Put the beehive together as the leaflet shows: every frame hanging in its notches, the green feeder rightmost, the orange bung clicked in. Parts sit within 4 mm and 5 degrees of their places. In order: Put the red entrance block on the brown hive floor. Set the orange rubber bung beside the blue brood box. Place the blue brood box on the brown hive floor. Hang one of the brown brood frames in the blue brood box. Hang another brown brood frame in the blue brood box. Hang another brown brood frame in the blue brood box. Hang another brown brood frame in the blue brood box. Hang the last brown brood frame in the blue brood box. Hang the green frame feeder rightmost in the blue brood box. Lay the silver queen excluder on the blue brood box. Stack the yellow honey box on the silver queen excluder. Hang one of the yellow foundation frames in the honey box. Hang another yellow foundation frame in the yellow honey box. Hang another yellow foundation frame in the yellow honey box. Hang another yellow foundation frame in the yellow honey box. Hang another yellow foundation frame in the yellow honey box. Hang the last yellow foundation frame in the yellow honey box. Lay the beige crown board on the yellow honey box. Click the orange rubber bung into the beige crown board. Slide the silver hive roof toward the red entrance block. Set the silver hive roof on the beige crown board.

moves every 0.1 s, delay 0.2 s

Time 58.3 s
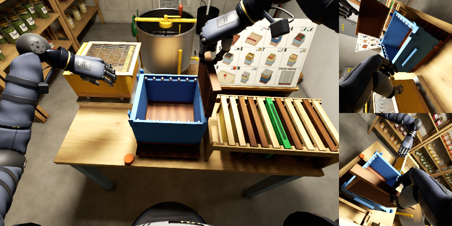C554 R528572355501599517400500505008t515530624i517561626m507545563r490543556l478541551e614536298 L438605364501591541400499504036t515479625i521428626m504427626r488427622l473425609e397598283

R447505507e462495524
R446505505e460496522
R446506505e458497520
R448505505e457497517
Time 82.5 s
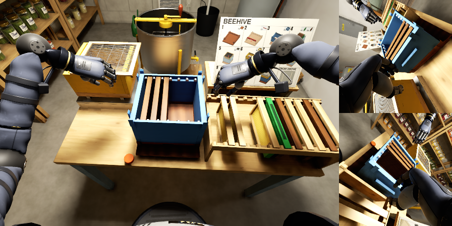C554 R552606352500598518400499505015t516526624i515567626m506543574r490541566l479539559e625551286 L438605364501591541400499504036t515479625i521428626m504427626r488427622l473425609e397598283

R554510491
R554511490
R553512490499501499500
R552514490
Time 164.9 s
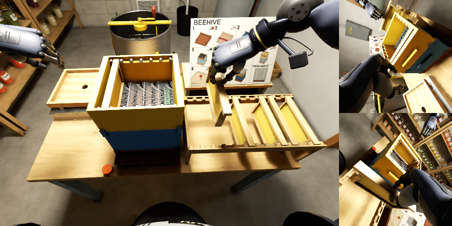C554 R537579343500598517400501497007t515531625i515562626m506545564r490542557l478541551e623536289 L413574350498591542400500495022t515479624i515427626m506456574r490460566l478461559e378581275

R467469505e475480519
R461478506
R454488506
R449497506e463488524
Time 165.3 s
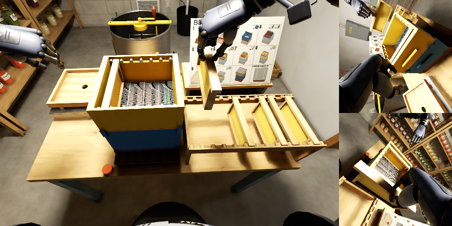C554 R525562346500599517400501497008t515531625i515562626m506545563r490542556l478542551e613526297 L413574350498590542400500495022t515479624i515427626m506456574r490460566l478461559e378581275

R446501506501499500500e459488523
R446501506e457491522
R446501505e455493520
R446501505e453494517
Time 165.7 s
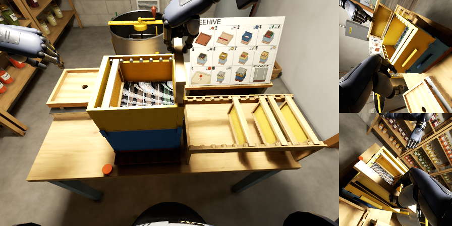C554 R504559348501599517400501496008t515531625i515562626m506545563r490542556l478542551e597520307 L413574350498591542400500495022t515479624i515427626m506456574r490460566l478461559e378581275

R446501506500499501500e452496514
R447501506e451498511
R454501505
R462501504
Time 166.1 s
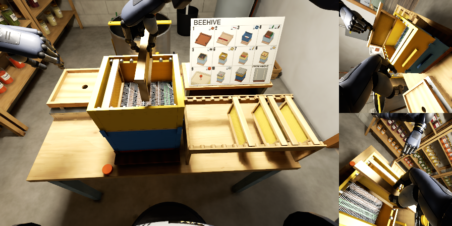C554 R480560351500599517400501495008t515531625i515562626m506545563r490542556l478542551e576518315 L413574350498591542400500495022t515479624i515427626m506456574r490460566l478461559e378581275

R473500503t501522493i504478492r500501500
R483500502
R493500501
hold
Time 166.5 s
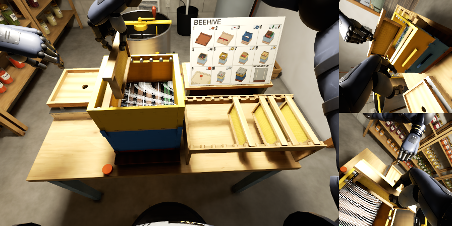C554 R463560353500599517400501495008t515531625i515562626m506545563r490543556l478542551e559519317 L413574350498591542400500495022t515479624i515427626m506456574r490460566l478461559e379581275

hold
hold
hold
R500504500
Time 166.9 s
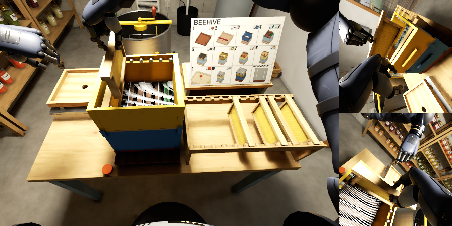C554 R461560353500599517400501495008t514531625i516562626m506545563r490543556l478542551e557519318 L413574350498591542400500495022t515479624i515427626m506456574r490460566l478461559e378581275

R501511500500501501500
R502523500t504522493e506508503
R502532500499501501500e506512504
R502538500e505516505
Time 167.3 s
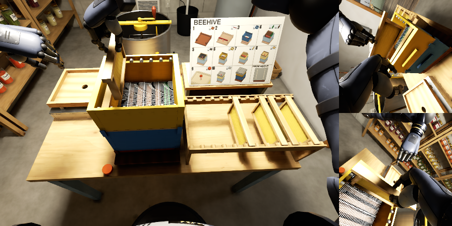C554 R461562353499599517400500496008t514531625i516562626m506545563r490543556l478542551e558520318 L413574350498591542400500495022t515479624i515427626m506456574r490460566l478461559e378581275

R501539500500500501500e503516505
R500531500
R500520500
R500509499
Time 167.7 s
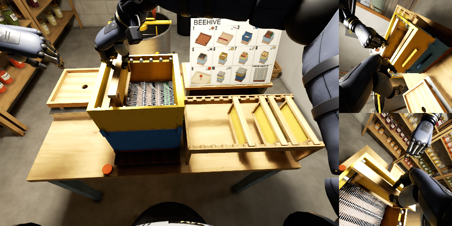C554 R461578353498599516400499497008t515531625i516562626m506545563r490543556l478542551e560526320 L413574350498591542400500495022t515479624i515427626m506456574r490460566l478461559e378581275

R500502499
hold
hold
R500501500
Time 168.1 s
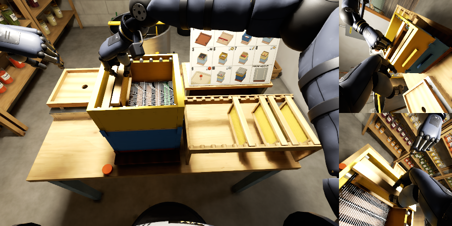C554 R461584353498599517400499497008t515531625i516562626m506545563r490543556l478542551e560529321 L413574350498591542400500495022t515479624i515427626m506456574r490460566l478461559e378581275

R500502500500500499500
R501505500
R501507500
R501509500
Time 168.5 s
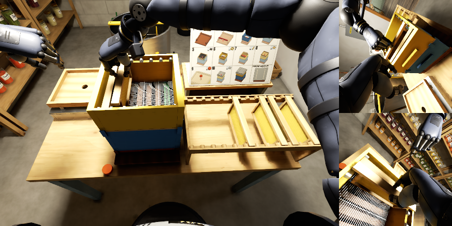C554 R461584353499599517400499497008t515531625i516562626m506545563r490543556l478542551e560529321 L413574350498591542400500495022t515479624i515427626m506456574r490460566l478461559e378581275

R500509500
R500508500
R500505499
R500502499
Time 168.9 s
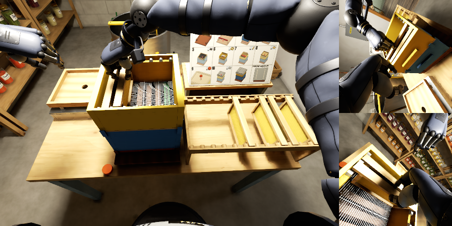C554 R461588353499599517400500497008t515531625i516562626m506545563r490543556l478542551e560531321 L413574350498591542400500495022t515479624i515427626m506456574r490460566l478461559e378581275

hold
R500500500
hold
Rt502517495i502483495
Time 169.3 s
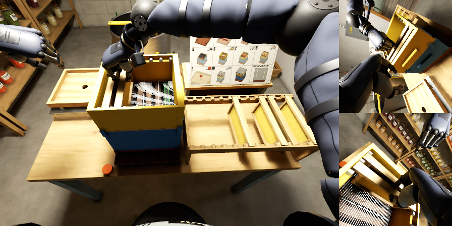C554 R461589353499599517400499497008t515531625i516562626m506545563r490543556l478542551e560532321 L413574350498591542400500495022t515479624i515427626m506456574r490460566l478461559e378581275

Rt501506499i501494499
R501499500499500500500t500499500i500501500
Rt500498500i500502500
R501499500501500500500t500497499i500503499
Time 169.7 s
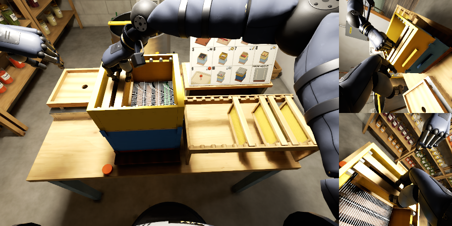C554 R461589353499599516400499497009t515531625i516563626m506545563r490543556l478542551e560532321 L413574350498591542400500495022t515479624i515427626m506456574r490460566l478461559e378581275

R501497500t500496499i500504499
R501494499i499504499m500498503r500498503l500498503
R504488499i499502500m500500506r500499503l500499503
R508483499i499500500m500500506r500498506l501498506e507489497
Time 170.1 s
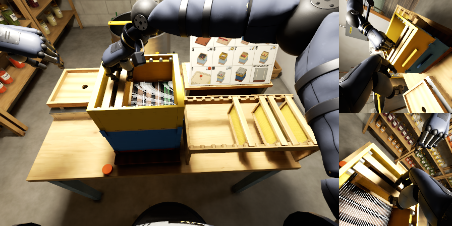C554 R462589353499599517400500496014t515527624i516567626m506545563r490543556l478542551e560532321 L413574350498591542400500495022t515479624i515427626m506456574r490460566l478461559e378581275

R519482499t500501500m500500504l501500504e517488496
R530484497m500500502l500499502e528491495
R543489495i500499500m500500502r500500502l500500502e540494492
R552494494m500500502r500500502e547498489
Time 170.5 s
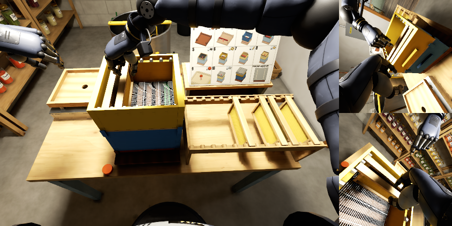C554 R468582353499599517400500497015t515526624i515568626m507544569r490541562l478540556e565528320 L413574350498591542400500495022t515479624i515427626m506456574r490460566l478461559e379581275

R555497494m500500502r500500502e550501486
R555498494m500500502r500500502l500500501e549503483
R556498494e547505480
R556498494m500500502e545507477
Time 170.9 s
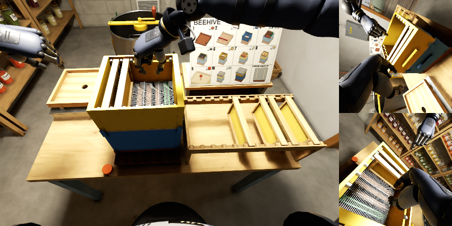C554 R489579350499598517400499497015t515527624i515568626m507544572r490541564l478540558e584527315 L413574350498591542400500495022t515479624i515427626m506456574r490460566l478461559e378581275

R555500495l501500501e541509476
R554503495e539511474
R551510495m499499501l501499501e535513474
R548518495
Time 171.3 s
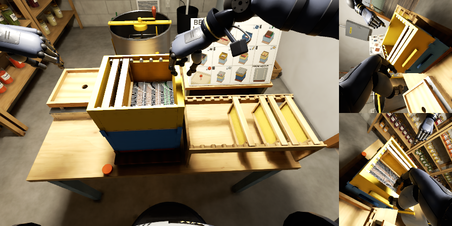C554 R514579348499598517400499497014t515527624i515568626m507544573r490541565l478540559e605529305 L413574350498591542400500495022t515479624i515427626m506456574r490460566l478461559e378581275

R545527496
R543533497500500499500
R542536497
R541537497e517515478
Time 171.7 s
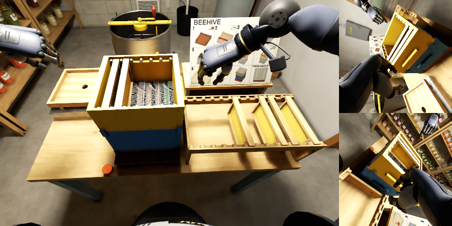C554 R534588346499598517400499497014t515527624i515567626m506543574r490541566l479539560e619537293 L413574350498591542400500495022t515479624i515427626m506456574r490460566l478461559e378581275

R541538497
R541538497
R541538497
R540536498
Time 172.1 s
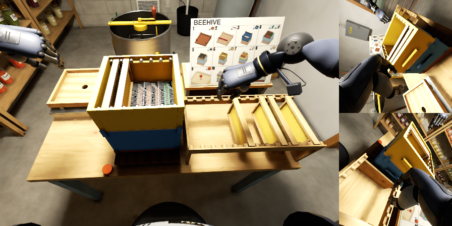C554 R553605345499598517400500496014t515527624i515567626m506543574r490541566l479539560e628545283 L413574350498591542400500495022t515479624i515427626m506456574r490460566l478461559e378581275

R537533497500500499500
R533529497
R524522498
R515514499
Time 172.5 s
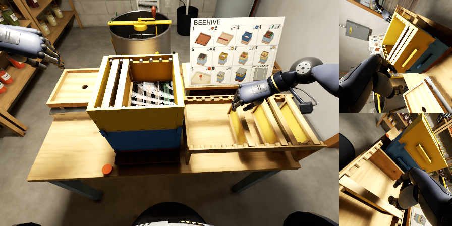C554 R569620343499598517400500496014t515527624i515567626m506543574r490541566l479539560e632551275 L413574350498591542400500495022t515479624i515427626m506456574r490460566l478461559e378581275

R507506500
hold
hold
R499502499
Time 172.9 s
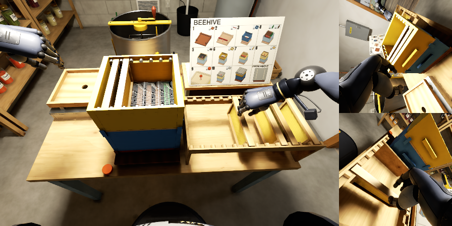C554 R575625343500598517400500497014t515527624i515567626m506543574r490541566l479539560e633553272 L413574350498591542400500495022t515479624i515427626m506456574r490460566l478461559e378581275

R499505499
R500508499e499499503
R500510499t500504500i500495500
R499510499
R499511499t500504500i500494500
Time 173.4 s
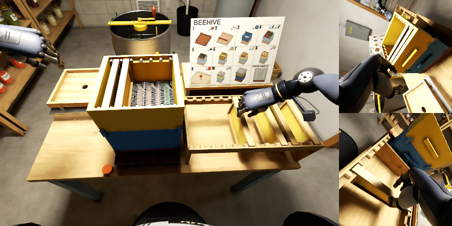C554 R575627343500599517400500496014t515527624i515567626m506543574r490541566l479539560e633553273 L413574350498590542400500495022t515479624i515427626m506456574r490460566l478461559e378581275

R500508500t500504500i501494500
R500505500t500501500i500497499
R500503500t501508498i501490497m500500499r500500499l500500499
Rt501516495i502484494m501500497r500500497l500500497
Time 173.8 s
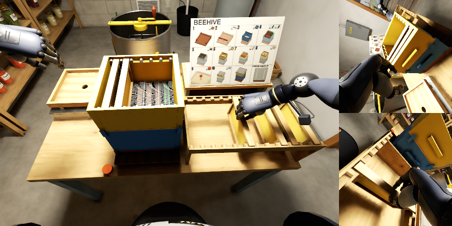C554 R575631342500598517400500496009t515529625i515563626m506543574r490541566l479539560e632554274 L413574350498591542400500495022t515479624i515427626m506456574r490460566l478461559e378581275

R501500500t502521493i503480493l501500497
R501498500m500500497r500500497
R500491500t502521493i503480492m500500497r500500497l501501497
R500482500t502520493i504479492m500500497
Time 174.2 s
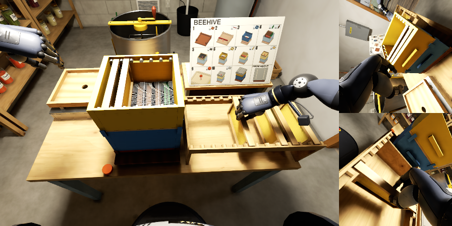C554 R575632342500598517400500496007t515530624i515562625m507543572r490541563l479539557e632554274 L413574350498591542400500495022t515479624i515427626m506456574r490460566l478461559e378581275

R500472500m500500497r500500497
R499463499m500500497r500500497l500500498
R499456500
R498451500m500500497r500501497l500500498e502487494 Le500500500
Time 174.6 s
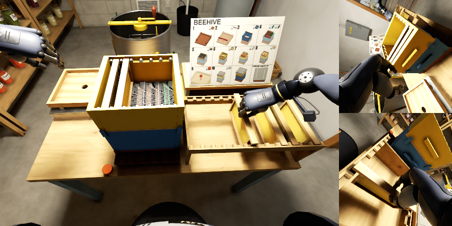C554 R575625342500598517400500497007t515531624i516562626m507543569r490541560l479540554e633552272 L413574350498591542400500495022t515479624i515427626m506456574r490460566l478461559e378581275

R493450500e501486497
R487452501t503520493m500500497l500501499
R479456501
R472459501m500501498r499501499l500501499
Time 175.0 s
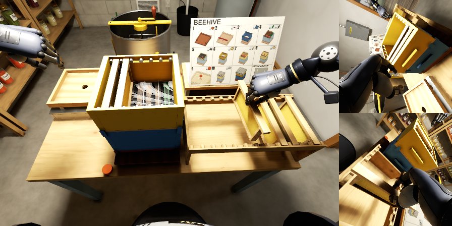C554 R574604342500598518400500497007t515531624i517562626m507544565r491541557l479540552e634547269 L413574350498591542400500495022t515479624i515427626m506456574r490460566l478461559e378581275

R465461502
R460463503e487483524
R458465502e485479524
R458465502e483481525
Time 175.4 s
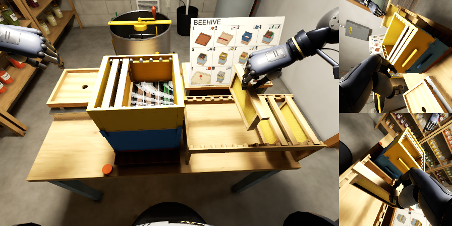C554 R562586343500598517400500496007t515531624i517562626m507544563r490542556l478541551e632543275 L413574350498591542400500495022t515479624i515427626m506456574r490460566l478461559e378581275

R458465502e481481525
R458466502e478479525
R456471503e475480525
R454476504e472482526
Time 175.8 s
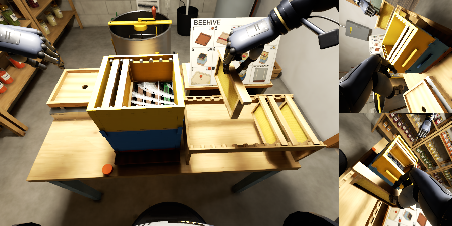C554 R544571344500599517400501496007t515531624i517562626m507545563r490542556l478541551e624534286 L413574350498591542400500495022t515479624i515427626m506456574r490460566l478461559e378581275

R452483505e469483526
R450489506e466485526
R448496506e463487525
R447500507e460489524
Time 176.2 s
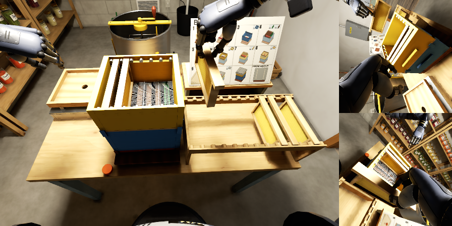C554 R524560346500599517400501496007t515531624i517562626m507545563r490542556l478541551e612525298 L413574350498591542400500495022t515479624i515427626m506456574r490460566l478461559e378581275

R446501507501499501500t504520493i502480492r500501500l500501500e458491523
R446501507e456492521
R447501507e454494518
R449502507500499500500e454497515
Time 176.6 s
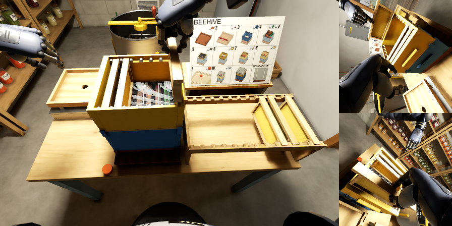C554 R500559349500599517400501496007t515531624i517562626m507545563r490542556l478541551e594520308 L413574350498591542400500495022t515479624i515427626m506456574r490460566l478461559e378581275

R456501506e459498511
R464500505
R476500503
R485500502
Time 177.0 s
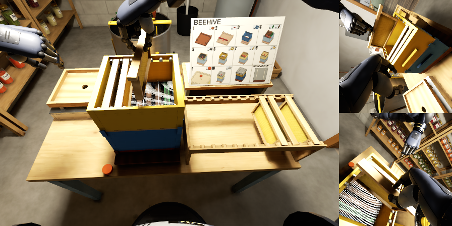C554 R478560352500599517400501495007t518531624i515562625m507545563r490543556l478542551e574518315 L413574350498591542400500495022t515479624i515427626m506456574r490460566l478461559e378581275

R493500501t500520494
hold
hold
R501499500
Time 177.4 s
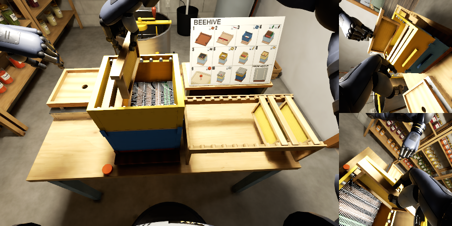C554 R470560353500599517400501495007t518531624i515562625m507545563r490543556l478542551e566519317 L413574350498591542400500495022t515479624i515427626m506456574r490460566l478461559e378581275

hold
hold
R501505500501499500500
R501512501
R501523501500499499500
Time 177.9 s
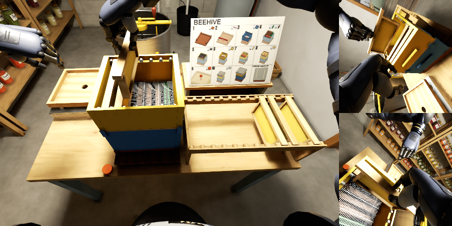C554 R470560353500599517400500495008t517530625i515561625m507545563r490543556l478542551e566519317 L413574350498591542400500495022t515479624i515427626m506456574r490460566l478461559e378581275

R500532501e501511504
R500538500e502513504
R500538500t500521493e503515504
R500531499
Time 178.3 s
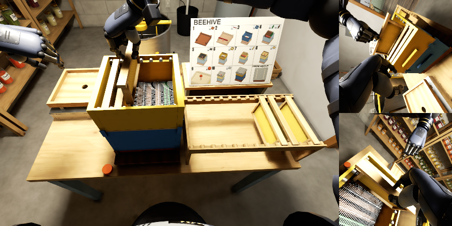C554 R470570353500598518400501493008t517530625i515561625m507545563r490543556l478542551e567523318 L413574350498591542400500495022t515479624i515427626m506456574r490460566l478461559e378581275

R500520500
R500509500
R500502499
hold
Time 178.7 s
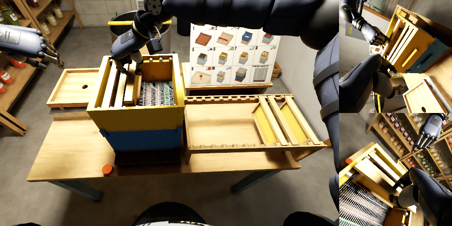C554 R470583353500598518400501493008t515531624i515562625m507545563r490543556l478542551e567528320 L413574350498591542400500495022t515479624i515427626m506456574r490460566l478461559e378581275

hold
R501500500
R501502500
R500505500500500501500
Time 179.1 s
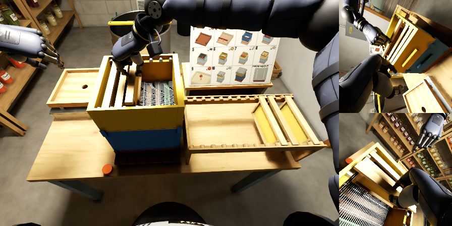C554 R470584353500598518400501493008t515531624i515562625m507545563r490543556l478542551e568529320 L413574350498591542400500495022t515479624i515427626m506456574r490460566l478461559e378581275

R500508499
R501510499
R501510500
R500507500
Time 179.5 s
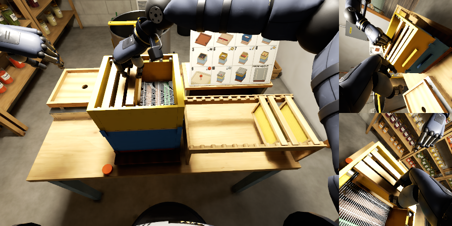C554 R470586353499598518400500493008t515531624i515562625m507545563r490543556l478542551e568530320 L413574350498591542400500495022t515479624i515427626m506456574r490460566l478461559e378581275

R500505500
hold
hold
hold
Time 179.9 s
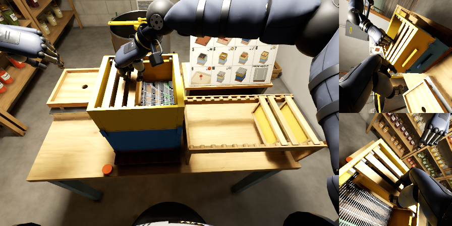C554 R471590353499598518400501493008t515531624i515562625m507545563r490543556l478542551e568532321 L413574350498591542400500495022t515479624i515427626m506456574r490460566l478461559e378581275

hold
Rt501516495i503485495
R501500500499500500500t500505499i501495499
R501499500t500499500i500501500
R501498500t500498500i499502500
R501495500501500500500t500497500i499503500
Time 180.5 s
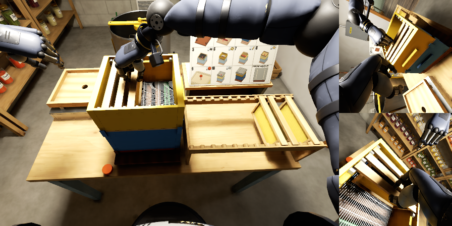C554 R471590353499599517400500493008t515530625i516562626m507545563r490543556l478542551e568532321 L413574350498591542400500495022t515479624i515427626m506456574r490460566l478461559e378581275

R504491499t500496500i500503500
R509489499t500497500e507491497
R517488498m500500502r500499504l500500502
R525487498m500498507l501498505
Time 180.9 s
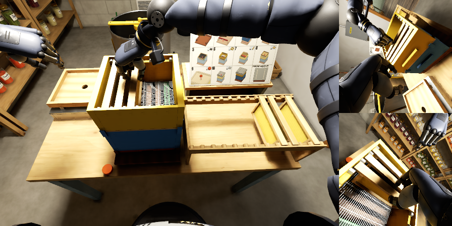C554 R471587353499598518400500493013t515527625i515566626m507545563r490543556l478542551e569531320 L413574350498591542400500495022t515479624i515427626m506456574r490460566l478461559e378581275

R535488497t500501500m500498508r500498507l501497505
R543490497m500500505l501498505e539496487
R550494496m500500502r500499505l500500503e543499484
R554496496m500500502r500500502l500500502e546505481
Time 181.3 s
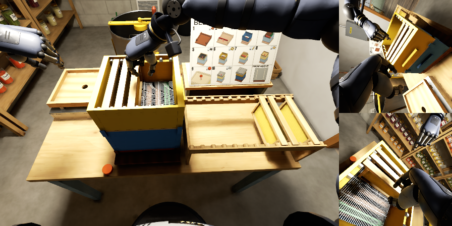C554 R482582352499598518400500493014t515526625i515567626m507543568r490541561l479540555e579529318 L413574350498591542400500495022t515479624i515427626m506456574r490460566l478461559e378581275

R556498496499501500500m500500502r500500502l500500502e545507478
R555499496m500500502e543507475
R554503495m500500502e540510474
R552507494e537512473
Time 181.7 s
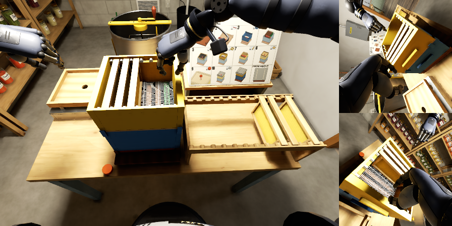C554 R505580351499598518400500494014t515526625i515567626m507543571r490540565l478539559e599530309 L413574350498591542400500495022t515479624i515427626m506456574r490460566l478461559e378581275

R551513494m499501502e534514472
R549519493e531515471
R548524492e528517471
R547528492e525518471
